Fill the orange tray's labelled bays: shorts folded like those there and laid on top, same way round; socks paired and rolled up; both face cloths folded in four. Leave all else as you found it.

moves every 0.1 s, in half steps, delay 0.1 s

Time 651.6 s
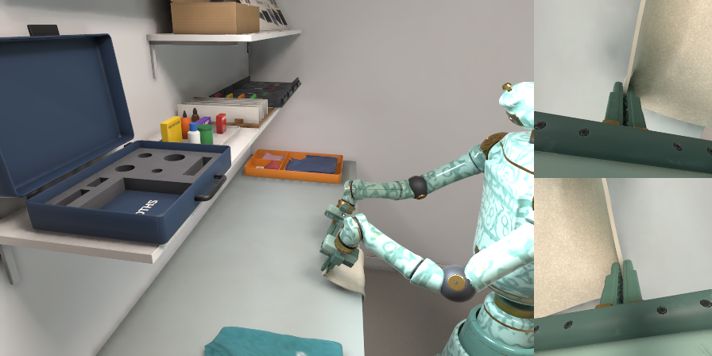C522 R559688552454584472411458519003e653648590 L549685506464589529589542481003e623650443

hold
hold
hold
hold
hold
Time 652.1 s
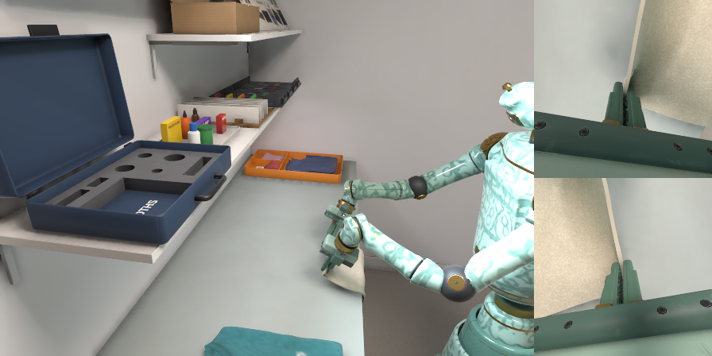C522 R559688552454584472411458519003e653648590 L549685506464589529589542481003e623650443

hold
hold
hold
hold
hold
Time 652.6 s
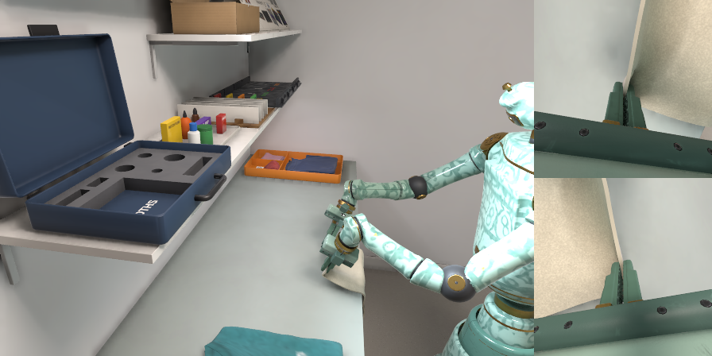C522 R559688552454584472411458519003e653648590 L549685506464589529589542481003e623650443

hold
hold
hold
hold
hold
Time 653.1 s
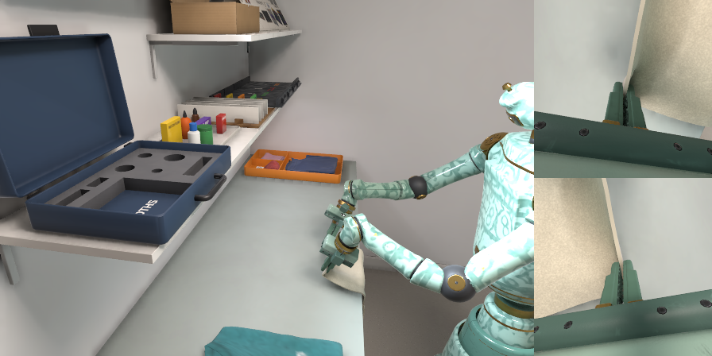C522 R559688552454584472411458519003e653648590 L549685506464589529589542481003e623650443

hold
hold
hold
R487498505 L486498503
R471498508500500502500 L471498506500498502500
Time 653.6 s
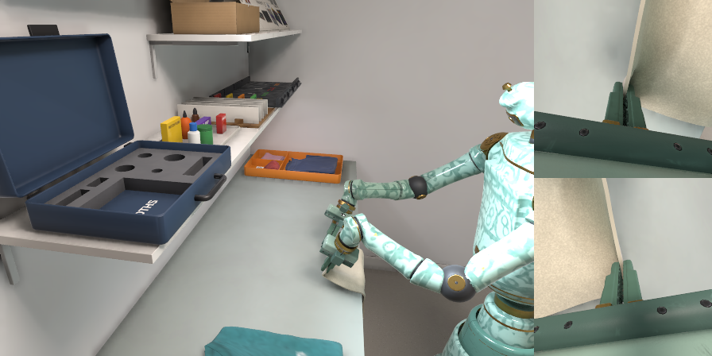C522 R559688552454584472411458519003e652648589 L549685506464589529589542481003e622649443

R463500508 L465500507
R463498508501502504500 L465500507501500504500
R465498507 L465498507501500504500
R467498507501500504500 L465498507
R465498509 L465498507501500504500
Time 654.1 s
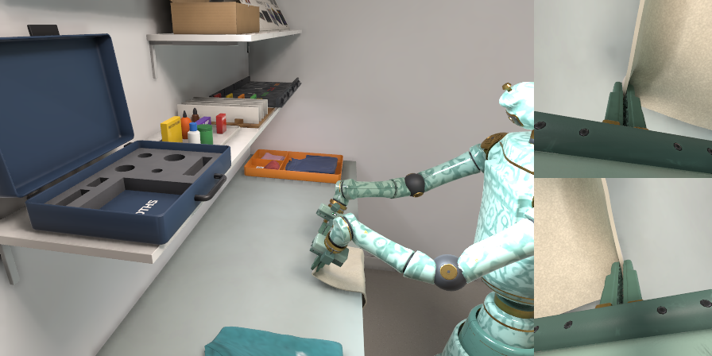C522 R550688554452583472412456519003e647643585 L540685508463588530588544481003e619645448

R467498509 L469498506
R480496504500502502500 L482498504
hold
hold
hold
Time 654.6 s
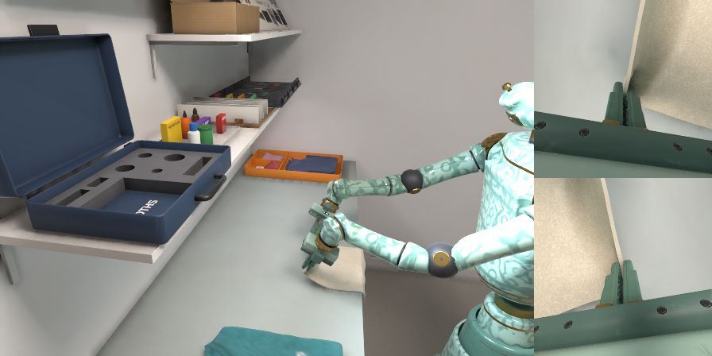C522 R544688555451583472413455520003e643638580 L534685509461587530587545481003e616640453

hold
hold
hold
hold
hold
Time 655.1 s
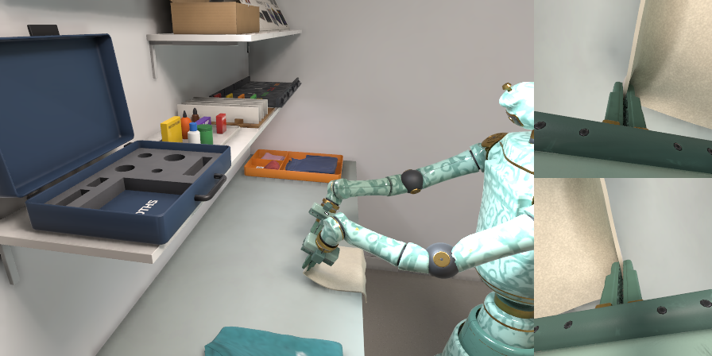C522 R544688555451583472413455520003e643638580 L534685509461587530587545481003e616640453

hold
hold
hold
hold
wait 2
R494500501 L496500501
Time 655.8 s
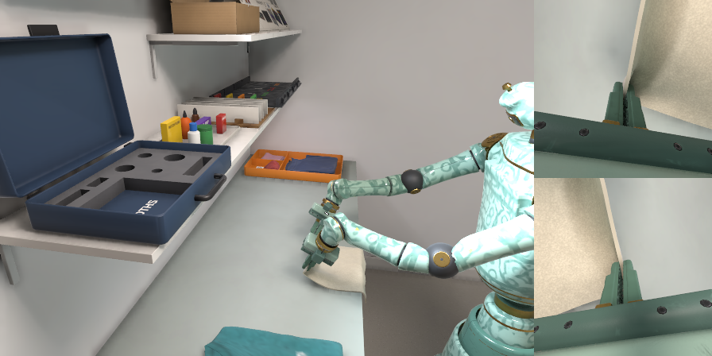C522 R544688555451583472413455520003e643638580 L534685509461587530587545481003e616640453

R488500500 L490500500
R484498501502498500500 L486498501
R486498503 L486496503
hold
L498498500
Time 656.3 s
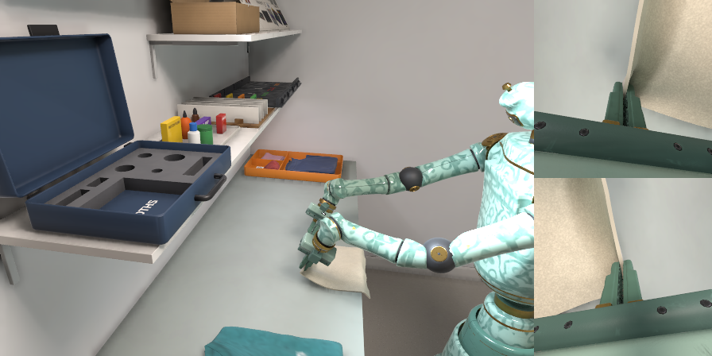C522 R541688556451583472413455518003e639633576 L531685509461587530587545481003e615637456

hold
hold
hold
R514486497500500498500 L514486497498498498500
R527472494499500494500 L527472494497500495500
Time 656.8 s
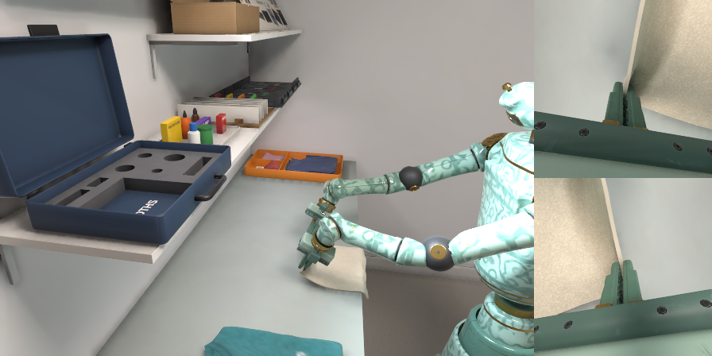C522 R541687556452583472413455518003e640634577 L531685509461587530587545481003e615637456

R534466495498500492500 L533466493498500492500
R534466495498500492500 L531466494498500490500
R533468493496500493500 L531466494498500490500
R533470493497500495500 L533468493498500492500
R537476492 L537476492500500498500
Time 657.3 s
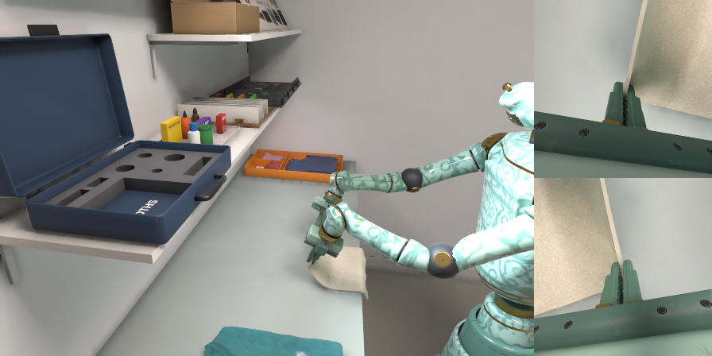C522 R549679554456585471410460520003e644639585 L539676508466590528590539481003e616640451

R541484492500500502500 L541484492500500502500
R543488491501500504500 L543488491501502504500
R543490491501500504500 L543490491501502504500
R543490491501500504500 L543490491501500504500
R543490491501500506500 L541492492501500504500
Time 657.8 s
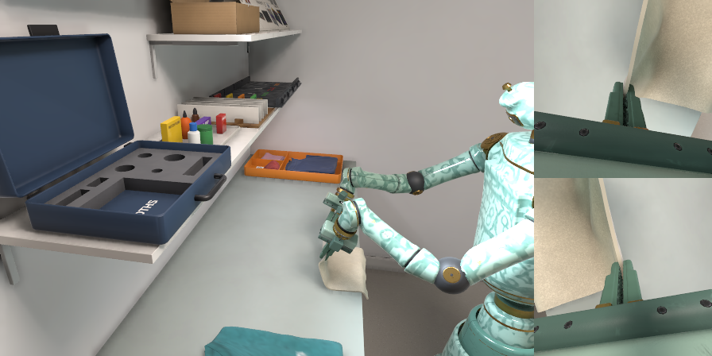C522 R560675552454584472411458520003e652646592 L550672506464589529589542481003e621647442

R541496492502500510500 L539498492502500508500
R537504492503500514500 L537506492503500514500
R535512493504500518500 L535512493504500518500
R533514493504498520500 L533514493504500522500
R533516493502498522500 L533514491504500522500
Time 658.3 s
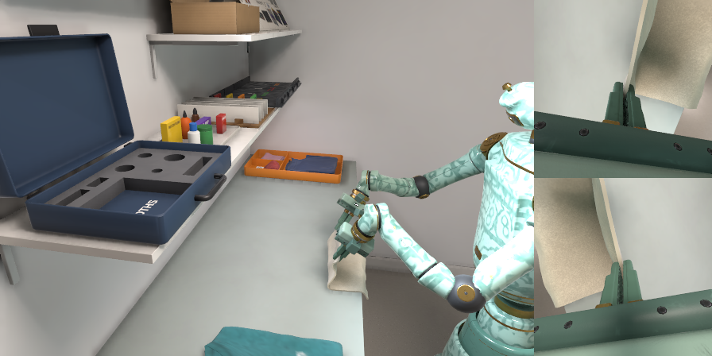C522 R569676550444579475417447518003e663654597 L559673503454583531583553482003e629656433

R533516493502500522500 L533514493504500522500e547534470
R535516493504500522500 L533516493504500522500
R533514493504500522500 L533516493505500524500
R529518494504500522500 L529520494505500524500
R525524495504500522500 L525524493504500522500
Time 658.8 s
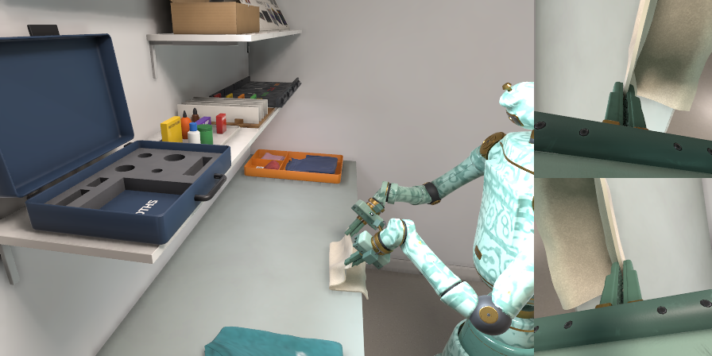C522 R577680548430568477428432516003e674660600 L567677502439572534572568485003e639662426

R524526495505500524500 L523526493504500522500
R524526495505502524500 L524526495504500522500
R525526495504502522500 L524524495505500524500
R524522495504500520500 L524524495504500522500
R514514497503500514500 L516516497503500514500
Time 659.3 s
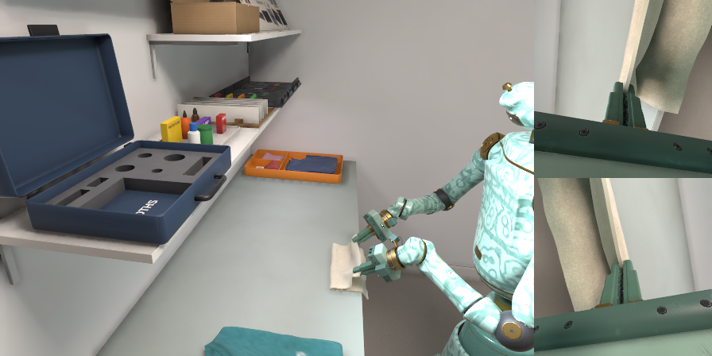C522 R585687546417552480445417512003e690668598 L574685500425555537555583488003e654668418

hold
R500500500
hold
hold
R508506498500500502500 L508506498500500502500
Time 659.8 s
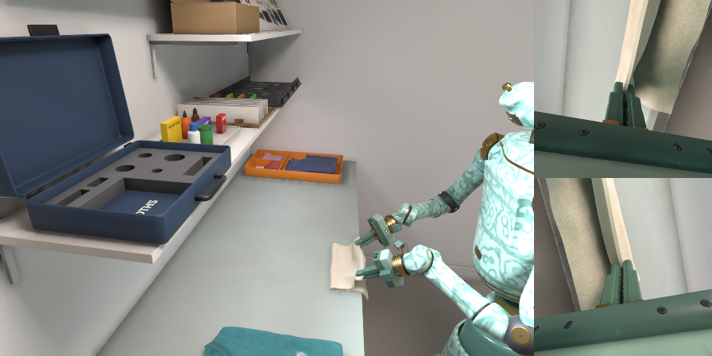C522 R586689546415549481449415511003e692669598 L575686500423552538552585489003e655668417

R514512497501500504500 L514512497501500504500
R518516496501500504500 L517514494501500506500
R518514496501500506500 L517516494501500506500
R518516496501500506500 L517516494501500506500
R516516497 L517516494501500506500
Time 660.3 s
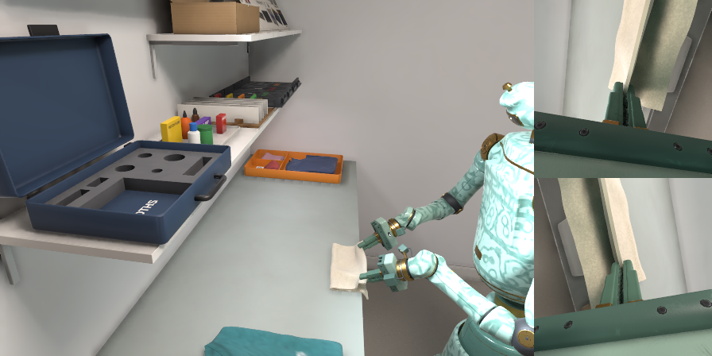C522 R589692545413546481452413510003e697670597 L579690499421549538549587490003e660669415

R518514496501500504500 L517514494
R520514496501500506500 L519514494501500504500
R517514494 L519514494501500504500
R518514496501500504500 L517512494501500504500
R512508498 L509508496
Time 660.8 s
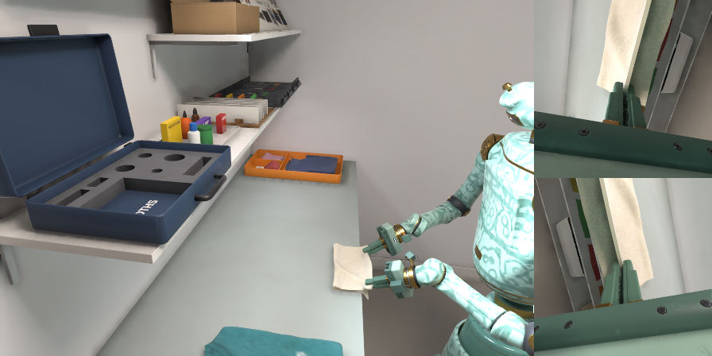C522 R594696544412543481455411510003e703672595 L584694498420545539545589490003e666670414

L504502499500500502500
hold
hold
R503498504 L502500502
R505500505 L503500504
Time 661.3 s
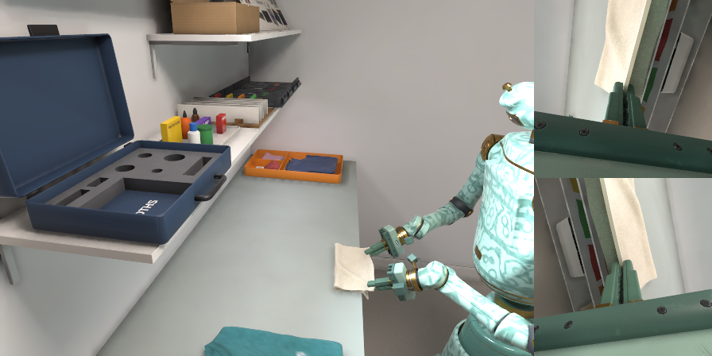C522 R595697544411542481456411510003e704672594 L585694497419544539545589491003e667670414

R506500507 L505500503
R505500505 L505500503
R505500503
hold
hold
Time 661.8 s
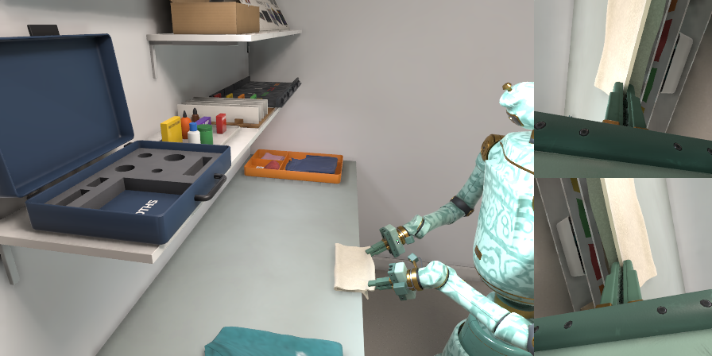C522 R596697545411542481455411510003e705672595 L585695498419544539545589491003e667671414

hold
R500500500500500500513 L502498502498500500514
hold
R502498500
L500500500
hold
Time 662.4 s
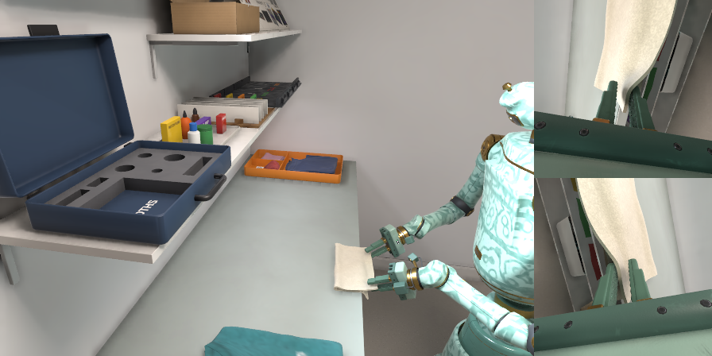C522 R596697545411542481455411510016e705672595 L586695498419545538544589490017e667671415

hold
hold
R510500498500502502500 L510498498500500502500
R518500496501502504500 L518498496501502504500
R522498496 L522498496503502504500
R520500496501500504500 L520500496503500504500
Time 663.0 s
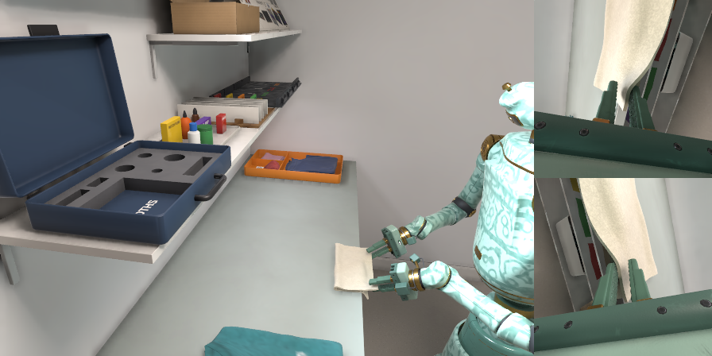C522 R598697544411541482457410510016e708672594 L587695498419544539543590490017e669671414

R520502496501500504500 L520502496501498504500
R522502496501500504503 L520502496501500504503
R522502496501500504500 L522502496501500504500
R518502496501500504500 L520502496501500504500
R510502498
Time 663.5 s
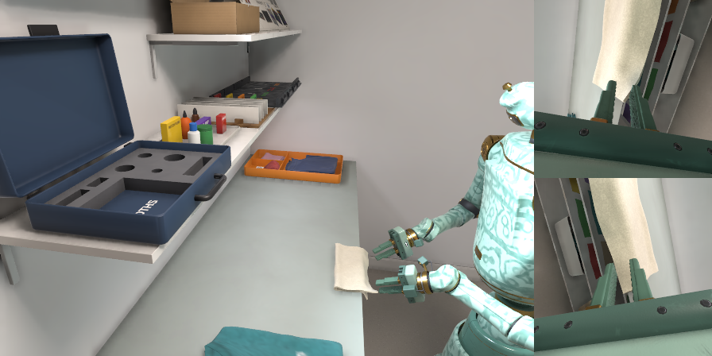C522 R604698543409538482460409509019e715673592 L593695497417540540540591491020e676671412

L504500499
hold
hold
R502498500
hold
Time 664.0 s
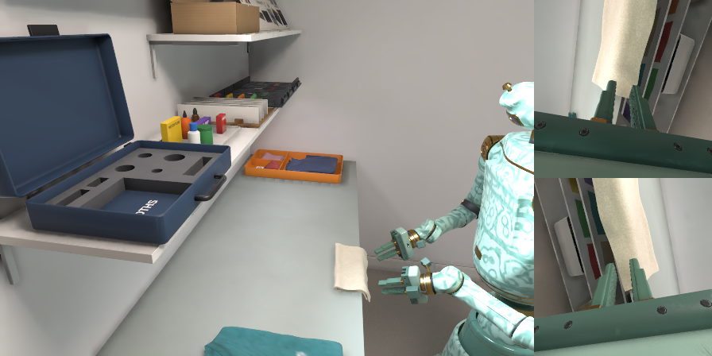C522 R605698543409538482460409509019e715673592 L594695497417539540539591491020e676671412

hold
hold
hold
R500500500500500500506 L500500500500500500506
R500500502
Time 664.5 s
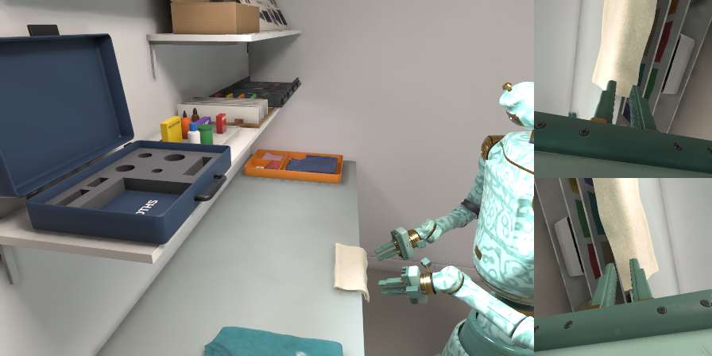C522 R605698543409538482460409509019e715673592 L594695497417539540539591491020e676671412

R504498507500502502500 L500500500500498502500
R506498511500504502500 L500500500
R506498511502504502500 L500500500498498502500
R504498511 L500500498
R504498511502504502500 L500502498500498502500
